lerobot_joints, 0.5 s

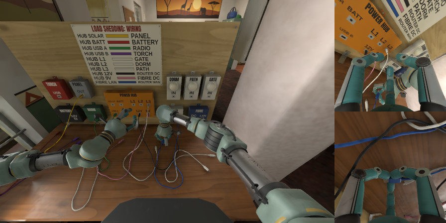R joints 73 1 -80 57 104 -107 -41, 581 16 26, 0 0 -100, -64 77 0, 11, tips 0 -9 131, 10 3 129, -17 11 132. L joints 67 60 -89 132 -8 -65 -75, 570 194 258, 95 -30 0, -5 -17 98, 32, tips 0 24 146, 21 -12 146, -21 -12 147. Torso joints 360. Base. Head 0 36. Camera 114 2 610, 81 0 -59, 0 -100 0
{"right_j1.pos": 73.1, "right_j2.pos": 1.0, "right_j3.pos": -80.2, "right_j4.pos": 56.5, "right_j5.pos": 104.5, "right_j6.pos": -107.1, "right_j7.pos": -41.0, "right_grip.pos": 8, "right_thumb_x.pos": 0.0, "right_thumb_y.pos": -9.4, "right_thumb_z.pos": 130.9, "right_index_x.pos": 10.4, "right_index_y.pos": 3.2, "right_index_z.pos": 129.0, "right_middle_x.pos": -16.5, "right_middle_y.pos": 10.8, "right_middle_z.pos": 131.8, "left_j1.pos": 67.2, "left_j2.pos": 60.1, "left_j3.pos": -89.2, "left_j4.pos": 131.8, "left_j5.pos": -7.9, "left_j6.pos": -65.2, "left_j7.pos": -74.6, "left_grip.pos": 23, "left_thumb_x.pos": 0.0, "left_thumb_y.pos": 23.7, "left_thumb_z.pos": 146.2, "left_index_x.pos": 20.9, "left_index_y.pos": -12.3, "left_index_z.pos": 146.4, "left_middle_x.pos": -20.9, "left_middle_y.pos": -12.2, "left_middle_z.pos": 146.6, "t1.pos": 359.7, "forward.pos": 0.0, "left.pos": 0.0, "turn_left.pos": 0.0, "pan.pos": 0.1, "tilt.pos": 36.0}

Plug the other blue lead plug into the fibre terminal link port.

{"right_j1.pos": 82.6, "right_j2.pos": 6.1, "right_j3.pos": -80.2, "right_j4.pos": 70.5, "right_j5.pos": 119.2, "right_j6.pos": -117.0, "right_j7.pos": -25.6, "right_grip.pos": 0, "right_thumb_x.pos": 0.0, "right_thumb_y.pos": -5.1, "right_thumb_z.pos": 127.9, "right_index_x.pos": 6.5, "right_index_y.pos": 4.3, "right_index_z.pos": 127.2, "right_middle_x.pos": -7.6, "right_middle_y.pos": 4.2, "right_middle_z.pos": 126.7, "left_j1.pos": 64.6, "left_j2.pos": 44.9, "left_j3.pos": -87.8, "left_j4.pos": 137.8, "left_j5.pos": 1.5, "left_j6.pos": -85.1, "left_j7.pos": -78.0, "left_grip.pos": 23, "left_thumb_x.pos": 0.0, "left_thumb_y.pos": 24.3, "left_thumb_z.pos": 146.0, "left_index_x.pos": 20.7, "left_index_y.pos": -12.3, "left_index_z.pos": 146.3, "left_middle_x.pos": -20.9, "left_middle_y.pos": -12.3, "left_middle_z.pos": 146.5, "t1.pos": 359.9, "forward.pos": -0.1, "left.pos": 0.0, "turn_left.pos": 0.0, "pan.pos": 0.1, "tilt.pos": 36.0}
